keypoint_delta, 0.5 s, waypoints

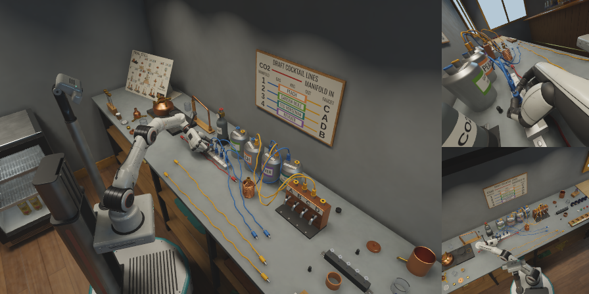R -116 1177 1530, 80 60 -1, 1 -3 -100, 1, tips 26 51 152, 26 82 155, 9 64 89, -14 60 80, -31 59 73. Base. Camera 2029, -4 61 79, 100 6 0

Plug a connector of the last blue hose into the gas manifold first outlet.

R498511500499501494499501503t503529485i506472482m500500500r500500500l501499500 B500500500
